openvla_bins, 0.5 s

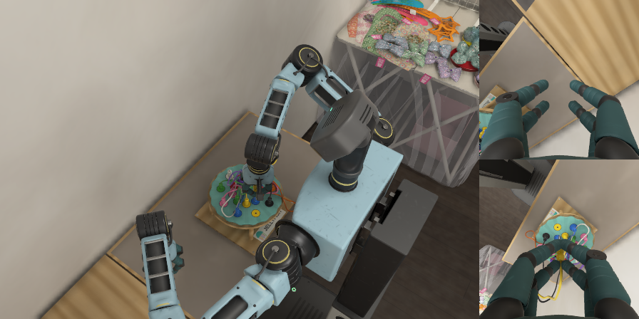R 49 81 1262, -1 49 87, -100 2 -2, 0, tips 19 -2 131, 19 8 132, -19 11 132, -19 -5 132. L -206 292 1203, 0 61 79, -98 15 -12, 30, tips 18 23 131, 19 -23 131, -19 -23 131, -19 23 131. Base. Camera 1360, 0 -61 -79

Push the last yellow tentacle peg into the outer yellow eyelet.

132 135 132 132 122 120 0 128 128 128 128 128 128 128 128 128 128 128 128 128 128 128 128 128 128 68 128 128 128 128 128 128 128 128 128 128 128 128 128 128 128
